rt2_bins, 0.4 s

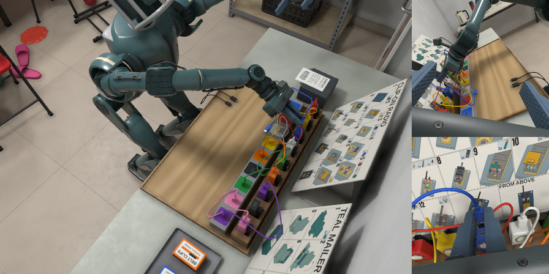R 682 -33 160, 88 -1 -47, -1 -100 1, 12. L 477 288 304, -7 -98 -19, -77 18 -61, 110. Base. Camera 774 -768 1081, -29 47 -84, 85 52 0

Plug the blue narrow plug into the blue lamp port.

0 130 128 112 128 128 128 255 128 128 128 128 128 128 0 128 128 128
